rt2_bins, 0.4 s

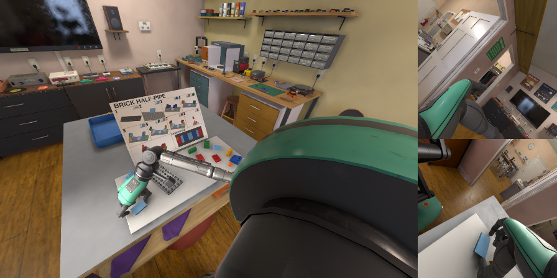R 440 -130 12, 15 1 -99, -1 100 1, 35, tips 15 12 113, 15 81 114, 6 43 74, -10 40 66, -21 39 60. L 282 449 425, 84 -54 -2, -53 -82 -22, 96, tips 15 12 123, 21 -106 124, 4 -106 125, -13 -107 122, -28 -104 102. Base. Head -51 36. Camera 79 -68 553, 47 -63 -62, -78 -63 4

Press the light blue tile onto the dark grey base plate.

0 126 127 127 126 129 129 160 128 128 127 128 128 127 128 128 128 128 128 128 128 128 128 128 128 128 128 128 128 0 128 128 128 128 128 128 128 128 128 128 128 128 128 128 128 128 128 128 128 128
